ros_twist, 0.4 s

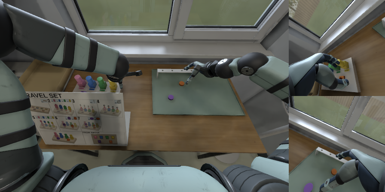R 539 -223 950, 7 44 -90, 99 -15 1, 81, tips 13 -11 103, 20 86 105, 5 90 105, -8 33 56. L 491 126 948, -1 1 -100, -90 -44 0, 47, tips 13 -9 104, 20 -69 105, 6 -69 105, -9 -34 56. Base. Head 0 57. Camera 123 -2 1399, 54 0 -84, 0 -100 0

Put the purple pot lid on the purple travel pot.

right_twist: {linear: {x: -0.001, y: -0.001, z: 0.000}, angular: {x: 0.00, y: 0.00, z: 0.00}}
right_gripper: {position: 0.081}
right_thumb: {thumb_x: 0.000, thumb_y: 0.000, thumb_z: 0.000}
right_index: {index_x: 0.000, index_y: 0.000, index_z: 0.000}
right_middle: {middle_x: 0.000, middle_y: 0.000, middle_z: 0.000}
right_ring: {ring_x: 0.000, ring_y: 0.000, ring_z: 0.000}
left_twist: {linear: {x: -0.001, y: -0.001, z: 0.000}, angular: {x: 0.00, y: 0.00, z: 0.00}}
left_gripper: {position: 0.048}
left_thumb: {thumb_x: 0.000, thumb_y: 0.000, thumb_z: 0.000}
left_index: {index_x: 0.000, index_y: 0.000, index_z: 0.000}
left_middle: {middle_x: 0.000, middle_y: 0.000, middle_z: 0.000}
left_ring: {ring_x: 0.000, ring_y: 0.000, ring_z: 0.000}
cmd_vel: {linear: {x: -0.002, y: -0.210}, angular: {z: -0.009}}
head: {pan: 0.00, tilt: 0.00}
